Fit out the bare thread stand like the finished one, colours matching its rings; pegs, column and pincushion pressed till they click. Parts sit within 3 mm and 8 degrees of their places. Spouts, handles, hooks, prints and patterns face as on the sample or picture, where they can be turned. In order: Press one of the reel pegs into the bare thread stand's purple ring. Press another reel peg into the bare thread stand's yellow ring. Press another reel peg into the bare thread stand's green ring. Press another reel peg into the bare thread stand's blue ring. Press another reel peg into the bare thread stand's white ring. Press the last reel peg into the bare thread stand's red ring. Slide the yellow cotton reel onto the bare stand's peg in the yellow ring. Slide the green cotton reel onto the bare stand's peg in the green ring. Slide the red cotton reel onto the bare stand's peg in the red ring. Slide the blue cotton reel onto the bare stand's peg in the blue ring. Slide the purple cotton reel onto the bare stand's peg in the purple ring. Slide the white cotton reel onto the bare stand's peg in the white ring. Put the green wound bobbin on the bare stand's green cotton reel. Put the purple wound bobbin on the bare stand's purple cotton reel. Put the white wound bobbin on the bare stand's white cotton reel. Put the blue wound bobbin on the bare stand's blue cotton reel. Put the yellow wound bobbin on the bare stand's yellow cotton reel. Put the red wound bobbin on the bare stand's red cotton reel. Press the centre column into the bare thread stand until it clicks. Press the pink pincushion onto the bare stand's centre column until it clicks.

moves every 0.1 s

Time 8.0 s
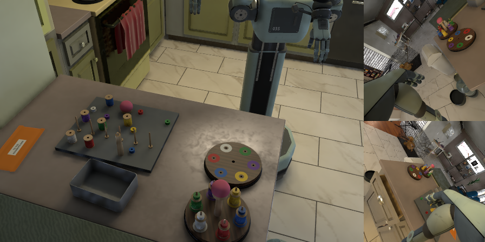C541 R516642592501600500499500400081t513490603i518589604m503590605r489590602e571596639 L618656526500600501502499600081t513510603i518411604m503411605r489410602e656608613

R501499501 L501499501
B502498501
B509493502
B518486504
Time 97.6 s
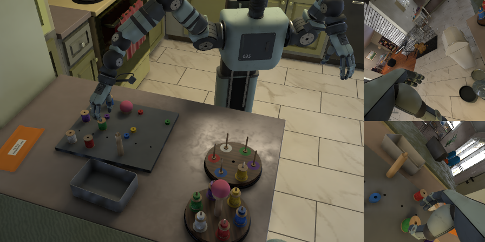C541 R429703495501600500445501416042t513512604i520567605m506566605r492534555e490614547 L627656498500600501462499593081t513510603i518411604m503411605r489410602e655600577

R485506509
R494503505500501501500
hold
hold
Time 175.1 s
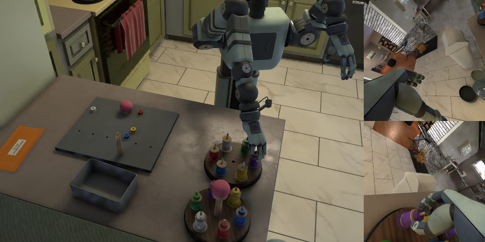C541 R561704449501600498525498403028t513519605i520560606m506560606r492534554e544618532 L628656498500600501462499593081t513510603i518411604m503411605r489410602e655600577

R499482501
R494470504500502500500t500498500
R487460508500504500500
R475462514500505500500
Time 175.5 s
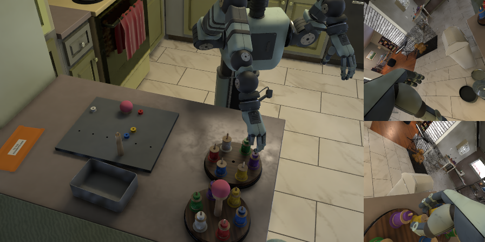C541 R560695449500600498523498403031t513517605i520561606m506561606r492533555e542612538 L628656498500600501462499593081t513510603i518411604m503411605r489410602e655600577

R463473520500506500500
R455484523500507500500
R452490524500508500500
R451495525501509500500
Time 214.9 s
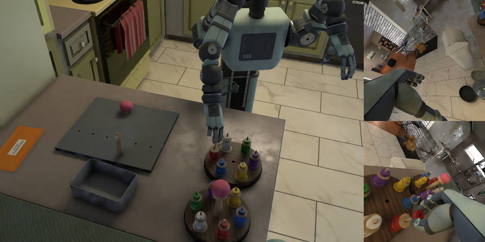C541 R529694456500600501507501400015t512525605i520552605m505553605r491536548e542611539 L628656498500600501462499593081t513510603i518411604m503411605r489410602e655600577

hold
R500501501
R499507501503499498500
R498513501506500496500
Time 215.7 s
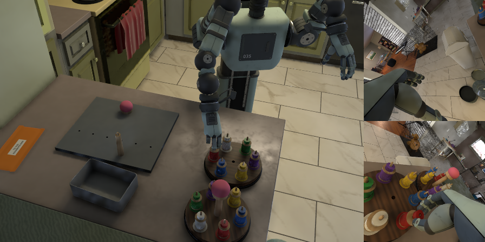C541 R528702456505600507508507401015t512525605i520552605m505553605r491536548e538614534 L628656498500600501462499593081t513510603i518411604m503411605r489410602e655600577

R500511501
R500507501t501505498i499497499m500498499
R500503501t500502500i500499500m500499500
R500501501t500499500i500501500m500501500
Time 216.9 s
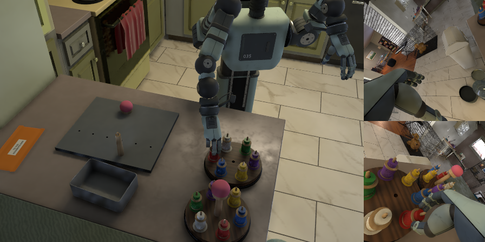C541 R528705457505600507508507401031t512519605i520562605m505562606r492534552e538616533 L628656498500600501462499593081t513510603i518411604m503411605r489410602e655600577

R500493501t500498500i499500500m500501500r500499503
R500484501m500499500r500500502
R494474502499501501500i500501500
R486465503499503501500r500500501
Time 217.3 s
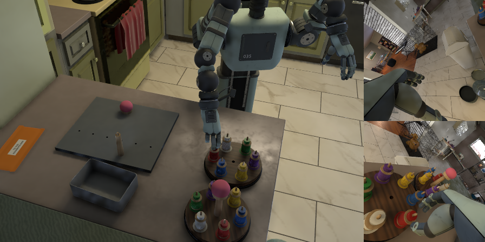C541 R527697457504600506506506400032t512517605i520562606m505562606r492534555e538613536 L628656498500600501462499593081t513510603i518411604m503411605r489410602e655600577

R473466504499505500500
R460475504499506500500
R452485505500507501500
R451491505500508501500
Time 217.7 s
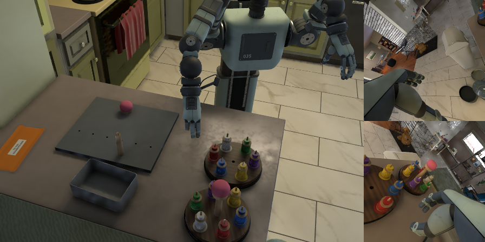C541 R512688458504600505498505400032t512517605i520562606m505562606r492534555e531609540 L628656498500600501462499593081t513510603i518411604m503411605r489410602e655600577

R451493505499508501500
R450494506498509501500
R451496506499509501500
R451498506499509502500
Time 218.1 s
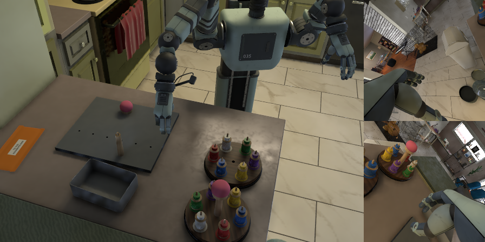C541 R487685460503600503483504402032t512517605i520562606m505562606r492534555e520609540 L628656498500600501462499593081t513510603i518411604m503411605r489410602e655600577

R451500506499509502500
R450501505499509501500
R450502506499508501500
R452503506499507501500
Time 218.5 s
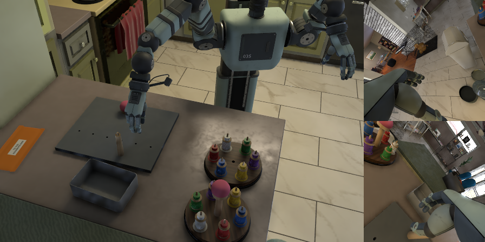C541 R465686462502600501470502405032t512517605i520562606m505562606r492534555e509611538 L628656498500600501462499593081t513510603i518411604m503411605r489410602e655600577

R457504506499506501500
R462506505499505501500
R473506504499504501500
R483505503
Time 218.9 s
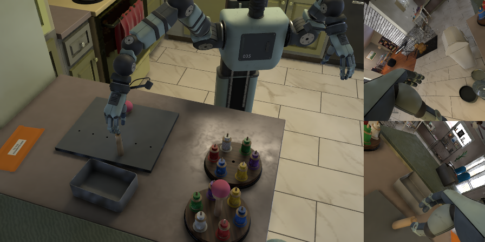C541 R449689463501600500464501407032t512517605i520562606m505562606r492534555e499616537 L627656498500600501462499593081t513510603i518411604m503411605r489410602e655600577

R492503502500501501500
hold
R501499501
hold
hold
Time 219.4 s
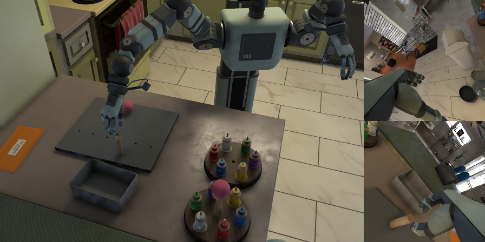C541 R448690463501600500463501407032t512517605i520562606m505562606r492534555e498617537 L628656498500600501462499593081t513510603i518411604m503411605r489410602e655600577

R501504501
R500512501e500507493
R500518501500501499500e499510491
R501521501t501501500i500499500m500499500
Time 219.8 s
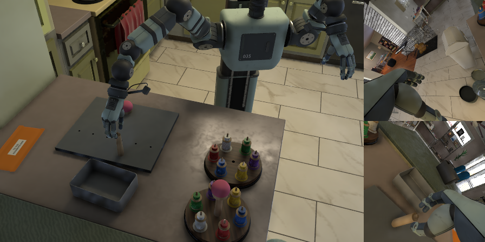C541 R447695463501600500462501407032t512517605i520562606m505562606r492534555e498619535 L628656498500600501462499593081t513510603i518411604m503411605r489410602e655600577

R501517501
R501510502t501506499i500497499m500497499
R501504502t500502500i500498500
Rt500503500
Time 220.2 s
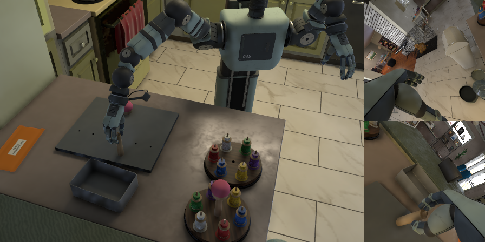C541 R447701463502600500462501407026t513521604i520559605m505559605r492534555e497621533 L627656498500600501462499593081t513510603i518411604m503411605r489410602e655600577

Rt500505499i500497500m500497499r500500499
Rt500502500m500497500r500501500
Rt500504500i500495500m500496501
R501499501i500495500m500497501r500500501
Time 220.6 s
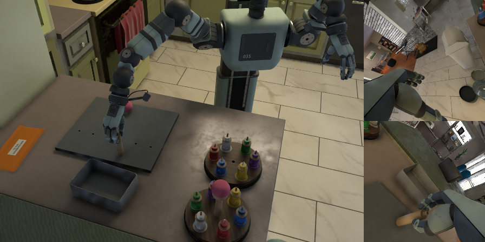C541 R447701463502600500462501407020t513523604i520556605m505556605r492534555e497622533 L628656498500600501462499593081t513510603i518411604m503411605r489410602e655600577

Rt500503500m500496500
Rt500504500i500495500m500495500
Rt500504500i500495500m500495500
Rt500499500i499500500m500495500
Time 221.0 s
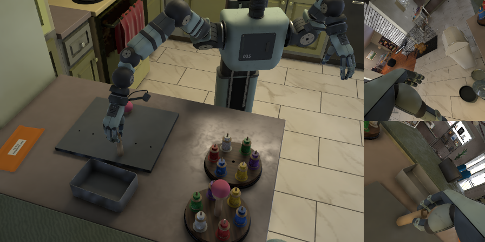C541 R447701463502600500462501407014t513525605i520552606m505552606r492534556e497622533 L627656498500600501462499593081t513510603i518411604m503411605r489410602e655600577

Rt500504499i499499499m500499499
Rt501509497i499497498m500498498r500500498
Rt501511497i500496499
R501497501t500509497r500500497
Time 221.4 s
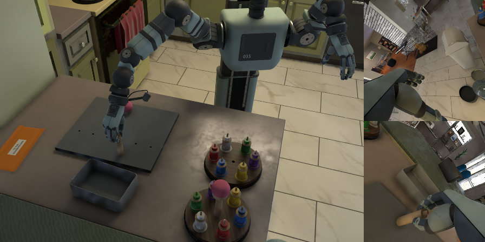C541 R447701463502600500462501407013t513526604i520552605m505551605r492534554e497622533 L627656498500600501462499593081t513510603i518411604m503411605r489410602e655600577

R501491501t500508498m500497499
R503484501i499495498m500496498r500500498
R507473501499499500500r500500498
R515466500500497500500
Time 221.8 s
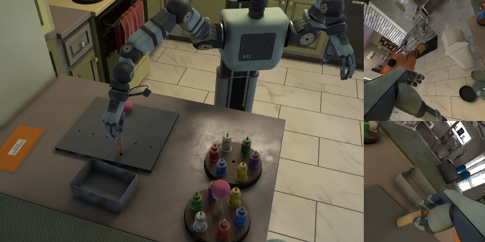C541 R448696463502600500463501407012t513527604i520552605m505551605r492534552e498619535 L627656498500600501462499593081t513510603i518411604m503411605r489410602e655600577

R528466499500496501500m500496499r500500498
R540470497500495501500t501509498r500500498
R546475496500493500500r500500498
R549479495500493500500t501509497r500501498
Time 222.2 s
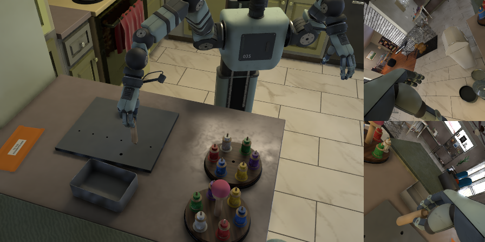C541 R461683462501600500469500405012t513527604i520551605m505551605r492534550e509611539 L628656498500600501462499593081t513510603i518411604m503411605r489410602e655600577

R549482495500493500500
R550485496500492499500
R551487496500491499500i499495499r500501499
R551488495500492500500
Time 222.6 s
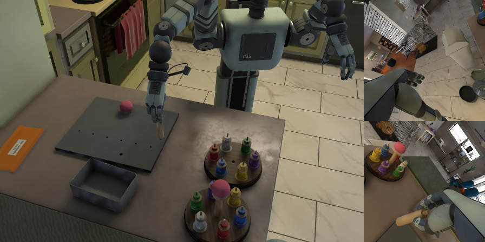C541 R483675459501600500481500402012t513527604i520552605m505551605r492535548e520606543 L628656498500600501462499593081t513510603i518411604m503411605r489410602e655600577

R551491495500492500500
R552493495500491500500
R551496495500491500500
R551499496500492500500
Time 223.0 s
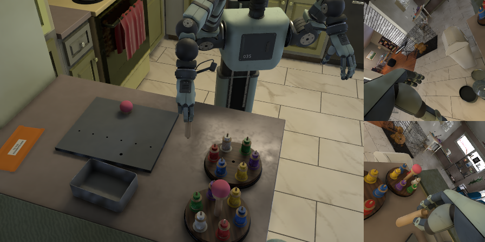C541 R506672457500600500494500400012t513527604i520552605m505551605r492536548e531605545 L628656498500600501462499593081t513510603i518411604m503411605r489410602e655600577

R551502496500492500500
R550505495500492500500e522506496
R546510495500493499500e521508494
R541514496500494499500
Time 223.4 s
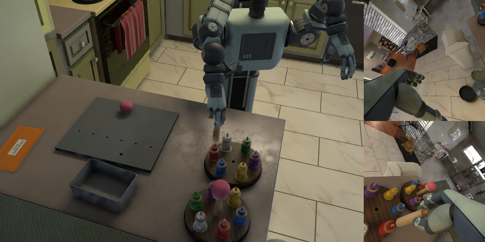C541 R531675454500600501507501400012t513527604i520552605m505551605r492536548e541607544 L628656498500600501462499593081t513510603i518411604m503411605r489410602e655600577

R533517497500495500500
R526521498500496500500e503506493
R519526499500496500500e494504492
R511527500500497500500e495506489
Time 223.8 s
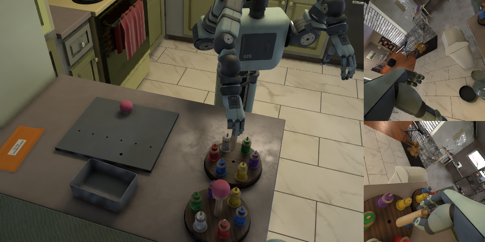C541 R543684453500600501514501401012t513527604i520552605m505551605r492536548e543610542 L628656498500600501462499593081t513510603i518411604m503411605r489410602e655600577

R505525501500498500500
R502518501
R500509501499499500500
Rt502509498r500501499
